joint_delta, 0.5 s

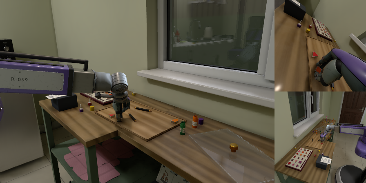R joints 4 79 54 39 -69 -82, 606 80 25, 2 3 -100, 39 92 3, 18, tips 15 32 122, 24 65 123, 6 64 123, -8 30 76, -18 32 68. Torso joints 584. Base. Camera 307 -787 429, 40 87 -29, 90 -43 -3

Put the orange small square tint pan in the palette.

R472533502493477527485t500503499i500499500m500499499r500500499l500500501
